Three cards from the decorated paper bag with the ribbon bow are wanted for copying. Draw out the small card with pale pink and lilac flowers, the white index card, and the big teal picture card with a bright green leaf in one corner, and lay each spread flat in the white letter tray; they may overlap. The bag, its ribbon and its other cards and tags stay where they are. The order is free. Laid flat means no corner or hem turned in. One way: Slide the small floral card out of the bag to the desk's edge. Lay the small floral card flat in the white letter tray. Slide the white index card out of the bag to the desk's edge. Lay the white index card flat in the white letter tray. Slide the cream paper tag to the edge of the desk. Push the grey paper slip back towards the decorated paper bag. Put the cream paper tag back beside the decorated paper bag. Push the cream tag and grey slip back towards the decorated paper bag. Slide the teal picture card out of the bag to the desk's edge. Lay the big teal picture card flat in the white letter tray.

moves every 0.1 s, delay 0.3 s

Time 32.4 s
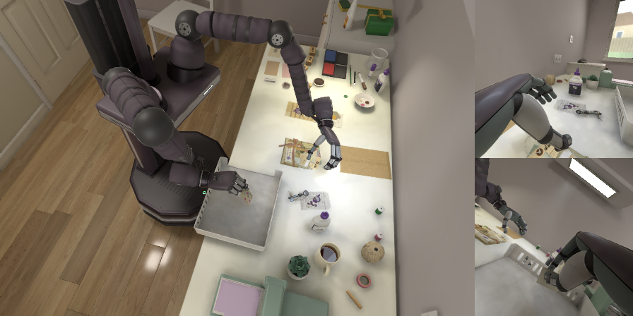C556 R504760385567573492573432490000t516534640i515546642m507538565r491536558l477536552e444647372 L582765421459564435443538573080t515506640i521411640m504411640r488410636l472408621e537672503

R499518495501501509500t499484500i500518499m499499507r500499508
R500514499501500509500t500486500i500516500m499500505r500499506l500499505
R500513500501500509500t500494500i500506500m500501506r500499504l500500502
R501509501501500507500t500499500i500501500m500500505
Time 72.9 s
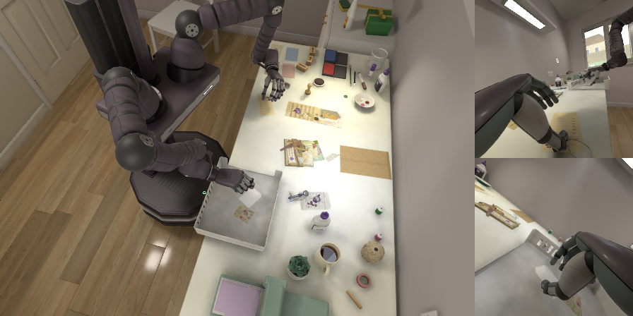C556 R506773395550586491585449485019t515517640i515567640m507535580r491532570l478532562e432660361 L537773521473561425458562566058t512498637i521425641m504425641r488425636l472423621e535670555

R515481527490480496500t500481500i500520500 L509500453500479499500t502494502e504494486
R517489528487480496500 L508502457500481500500t501497501e504499487
R519495528486481497500 L505507469500487500500
R520498529485482497500i500501500 L503511483
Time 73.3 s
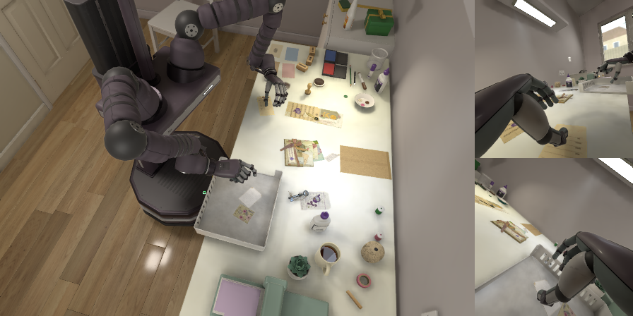C556 R506762402554584497584446504054t515494640i515590641m507535580r491532570l478532562e428650363 L541771507489560421446563556052t514493639i521425641m504425641r488425636l472423621e536666552

R522499530485482497500 L500510494
R522500531485482497500 L498506498
R522500530485481497500 L490502497500503500500
R521500530485481497500 L480500494500506500500
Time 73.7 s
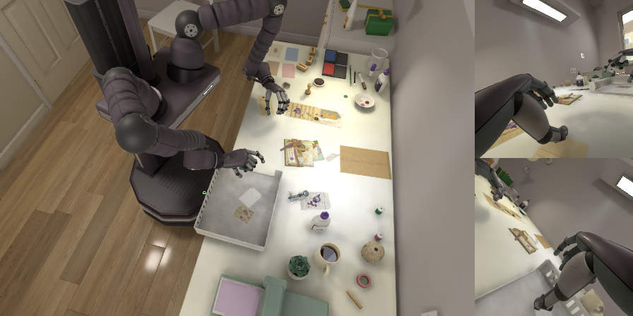C556 R512760410557582496579446528065t515486640i515597641m507535580r491532570l478532562e435647367 L543773498500560420438563548050t515491640i521425641m504425641r488425636l472423621e537667548

R521499529485481497500 L472500492500509500500t499503500
R521499530485482497500 L469500492500510500500
R522500529485482497500 L468500495500510500500t499504500
R522501528485482497500 L468500498500511500500t500505500
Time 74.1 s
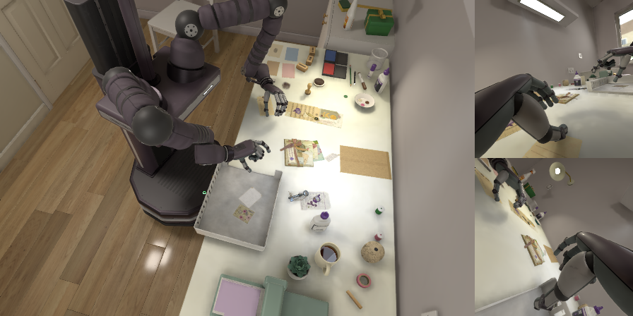C556 R521760421561579495568452556065t515487640i515597641m507535580r491532570l478532562e444646372 L540775496497560420440563549048t515488640i521425641m504425641r488425636l472423621e537669548

R522503526485482497500 L468500502500512500500
R523505524485482497500 L469500506500512500500t500506500
R525507523485482497500 L469500508500512500500t499506500
R528510522485482497500 L470500509500512500500
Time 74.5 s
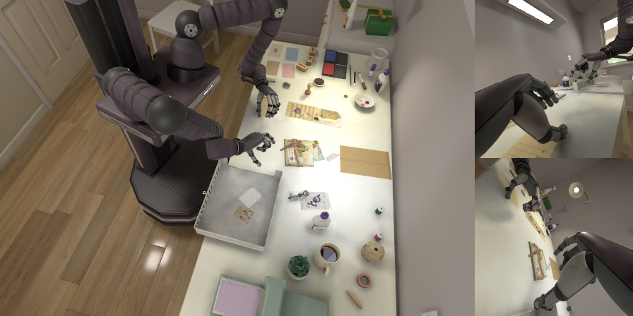C556 R528760429564577494555460573065t515487640i515597641m507535580r491532570l478532562e453645379 L531775495490560421445563555048t515488639i521425641m504425641r488425636l472423621e537669547

R529514520485482497500 L478500507500509500500
R532517517486483497500
R533520515486483497500 L494500502
R534522513486483497500
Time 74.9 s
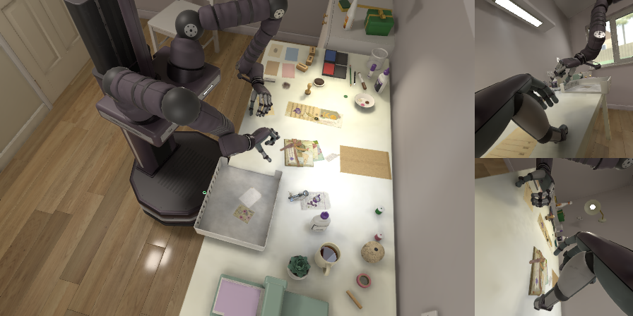C556 R538763438568573495535475590065t515487640i515597641m507535580r491532570l478532562e461645386 L519775498478560423454563562049t515489639i521425641m504425641r488425636l472423621e537670547

R534523511486483497500
R532522510487484497500 Lt499505500
R523515506491489498500 Lt499504500
R512508503495494499500
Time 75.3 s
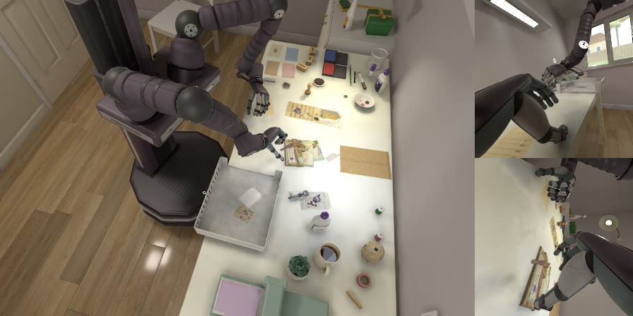C556 R549770443571571497515490598065t515487640i515597641m507535580r491532570l478532562e469650393 L517775498476560424456563564049t515489639i521425641m504425641r488425636l472423621e537670547

Lt499503500
Lt499503499
hold
Lt500502499
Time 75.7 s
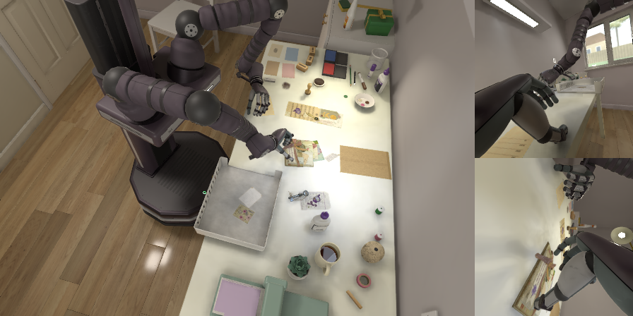C556 R557775444572569498503500600065t515487640i515597641m507535580r491532570l478532562e473657396 L517775498476560424456563564049t515489639i521425641m504425641r488425636l472423621e537670547

R498502500 L502496500500499500500t499502500
R498506500 L507490501500498500500t499503500
R499511500 L517488502500495500500t499502500
R499514500 L529490504500491500500t500499501e499490499
R499512500 L538494505500487500500
L543497506500485500500t501498501
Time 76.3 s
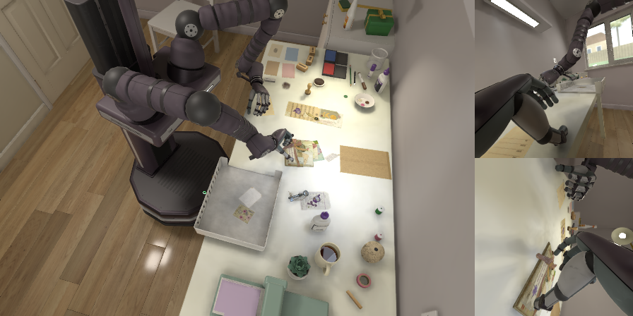C556 R557776445572569498503500600065t515487640i515597641m507535580r491532570l478532562e473658396 L518774499476560424455563564051t515491638i521425641m504425641r488425636l472423621e537669548

R498504501500502500500 L544499506500485500500t500500501
R498502502500506500500t502500500 L542500506500486499500
R497502503500509500500t503500500i501501500 L535504505500488499500
R496501503500511501500 L522509503
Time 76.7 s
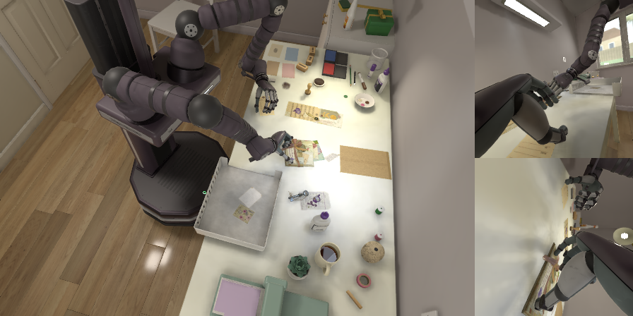C556 R557779445572569498503500600065t513486640i514597641m507535580r491532570l478532562e474661396 L530772500486560422448563558050t515490639i521425641m504425641r488425636l472423621e537666548

R496502503500512501500t505501500 L510511501
R496502503500512501500
R496502503500511500500t506500500e507494519 L495502497500501500500
Rt506500500 L485501494500504500500
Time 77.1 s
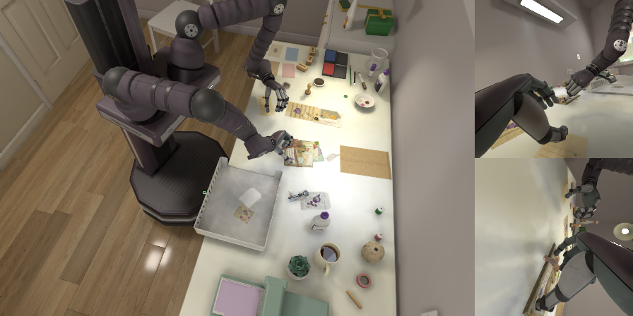C556 R557779445572569493510499599065t512486640i514597641m507535580r491532570l478532562e477659401 L543773501497560420441563550050t515490640i521425641m504425641r488425636l472423621e536667549

Rt507500500i502501500 L476500490500508500500t499503500
L470500488500509500500
Ri502500500 L468500490500510500500
Rt507499500 L468500493500511500500t499505500
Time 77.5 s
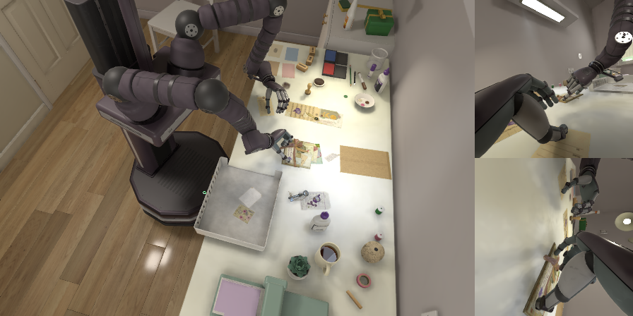C556 R556779446571569485522499598064t513487639i514597640m507535580r491532570l478532562e479656407 L542775501496560420441563550048t515488640i521425641m504425641r488425636l472423621e537669549

L468500497500512500500
R497502500500500501500 L468500501500512500500t499506500
Rt508499501i501500501 L467500504500512500500
L467500507500513500500
